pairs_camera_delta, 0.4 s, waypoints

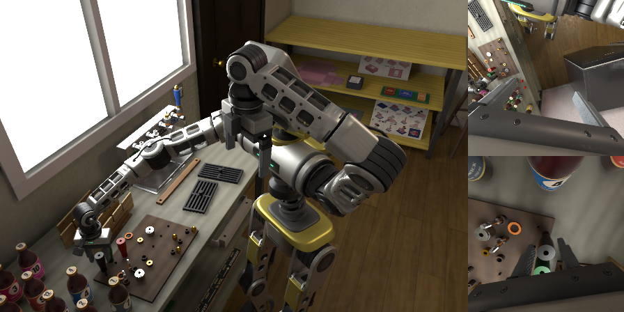R -462 351 1301, 1 81 59, -100 5 -5, 44. L 26 2 809, 1 81 59, 57 48 -67, 110. Base. Camera 1124, -1 -81 -59

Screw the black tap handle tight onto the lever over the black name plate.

R: position x=+0 y=+0 z=+0 grip=-44 | base forward=+0 left=+0 turn_left=+0.0
